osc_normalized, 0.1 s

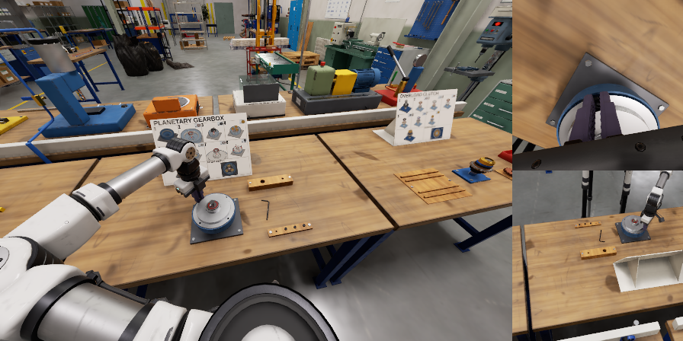R 619 292 86, 0 -1 -100, 91 -41 0, 9. Base. Camera 252 13 605, 72 12 -68, 16 -99 0

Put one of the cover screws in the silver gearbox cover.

[0.000, 0.000, 0.000, 0.000, 0.000, 0.000, 1.00, 0.000, 0.000, 0.000]
